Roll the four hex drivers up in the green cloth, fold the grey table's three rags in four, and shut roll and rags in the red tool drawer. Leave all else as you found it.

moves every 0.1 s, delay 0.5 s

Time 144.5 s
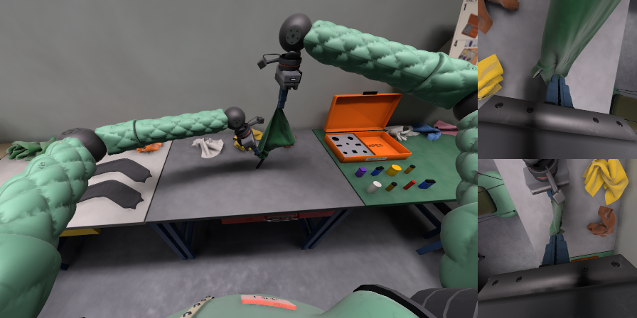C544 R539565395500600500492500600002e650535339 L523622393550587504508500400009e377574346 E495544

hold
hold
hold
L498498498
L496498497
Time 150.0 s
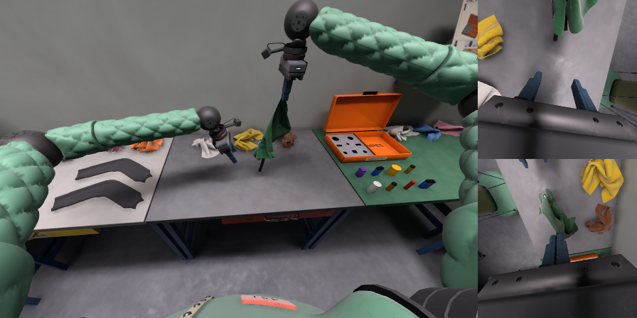C544 R542558396500600500492500600002e651533339 L496619383542591504509500400059e356567334 E495544

R497470498e492488505
R498542497e502521502
R501519499e499512503
R501458501e488484507
R498479499e493494505
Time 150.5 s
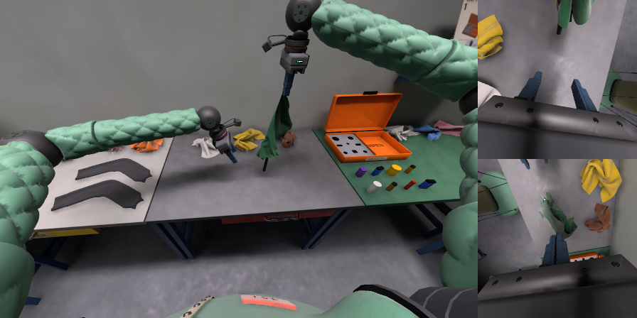C544 R542543396499600500492500600002e648526339 L496619383542591504508500400059e355567333 E495544

R497540496e502520502
R499518497
R501456499
R499480499e493494505
R498543497e503520501
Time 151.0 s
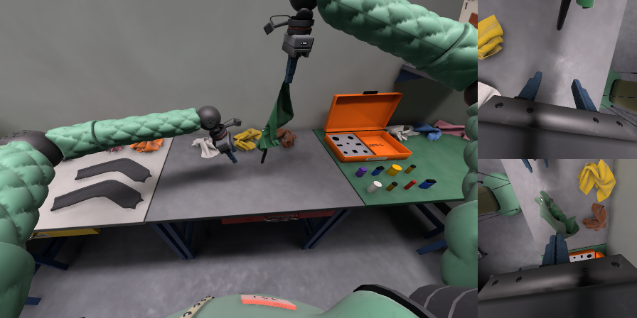C544 R542542396499600500492500600002e648525339 L496619383542591504508500400059e356567333 E495544

R499519498
R500457500
R498480499
R498540496e503520501
R500518498e498509503
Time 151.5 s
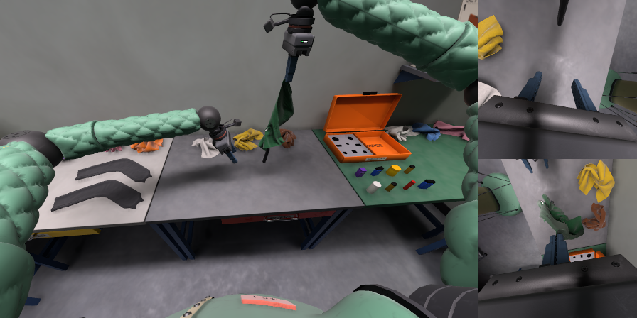C544 R542550396500600500492500600002e650529339 L496619384542591504509500400059e356568334 E495544

R501459500e490482505
R498481498e493494505
R497548496e503526502
R499562498e505531501
R501528500e500514502
